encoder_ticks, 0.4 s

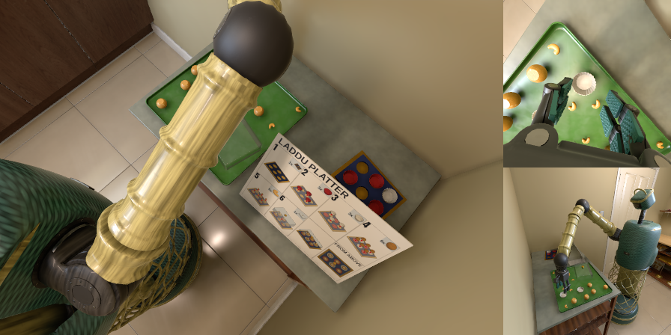R joints 128 15 25 89 142 51 23, 836 -163 77, 0 0 -100, 15 -99 0, 60. Torso joints 599. Base. Camera 225 -447 930, 27 8 -96, 42 -91 4
3504,2222,2329,3057,3660,2623,2306,60,599,0,0,2048

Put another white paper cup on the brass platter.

3483,2205,2327,3046,3665,2602,2311,60,599,0,0,2048
